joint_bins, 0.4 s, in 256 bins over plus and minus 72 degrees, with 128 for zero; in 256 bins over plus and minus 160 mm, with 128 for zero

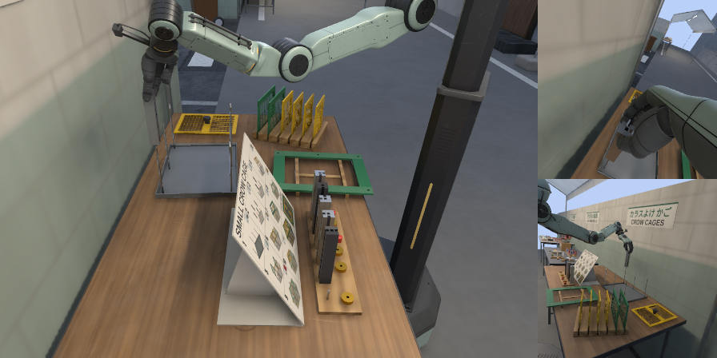R joints -55 69 49 -44 -110 99, 627 533 348, 25 17 -95, 56 -83 0, 23, tips 20 36 149, 30 78 150, 8 77 150, -14 52 67. Torso joints 595. Base. Camera -148 1260 737, 40 -74 -55, -87 -49 3

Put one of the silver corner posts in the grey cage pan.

128 126 129 128 129 129 18 127 128 127 128 128 128 128 128 128 128 128 128 128 128 128 128
